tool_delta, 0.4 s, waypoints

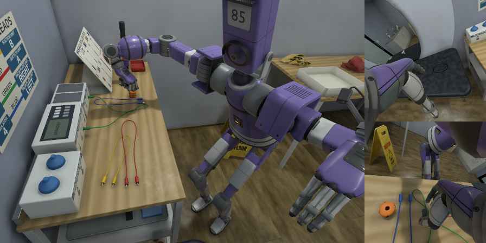R -244 631 991, -16 98 11, 91 19 -37, 10, tips 18 29 106, 18 65 108, 6 43 75, -10 40 66. L 281 352 218, 0 100 0, 78 0 62, 96, tips 15 12 123, 21 -106 124, 4 -106 125, -13 -107 122. Base. Camera 1517, 5 64 76, 100 -8 0

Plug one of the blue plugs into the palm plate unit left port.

R538506517487511549499t500500500i500500500m500500500r500500500 L500500500500500500500 B500500500
